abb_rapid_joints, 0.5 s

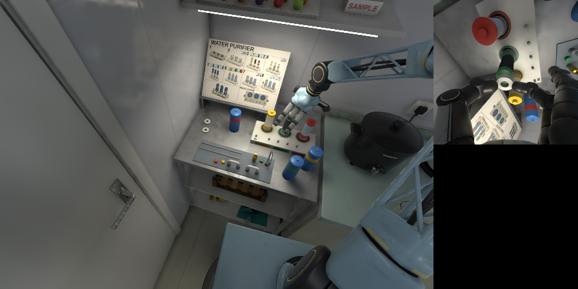R joints 35 43 48 104 -38 37 -124, 766 39 986, 19 15 -97, -89 44 -11, 25, tips 0 -27 158, 30 94 176, 0 22 160, -30 94 176. Torso joints 532. Base. Camera 11 222 1674, 57 15 -81, 25 -97 0
MoveAbsJ [35.0,43.2,47.9,104.2,-37.8,37.5,-124.2], vmax, fine, tool0;
g_MoveTo 25.4;
Set_thumb [0.0,-26.9,158.2];
Set_index [30.3,94.4,176.1];
Set_middle [0.0,21.8,160.2];
Set_ring [-30.3,94.5,176.2];
Set_torso [532.0];
Set_base [0.0,0.0,0.0];

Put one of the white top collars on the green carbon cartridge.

MoveAbsJ [33.1,44.1,46.3,103.3,-38.7,37.3,-122.9], vmax, fine, tool0;
g_MoveTo 10.9;
Set_thumb [0.0,-20.0,155.0];
Set_index [30.3,94.0,176.3];
Set_middle [0.0,12.4,156.5];
Set_ring [-30.3,95.1,176.3];
Set_base [0.2,0.0,0.0];
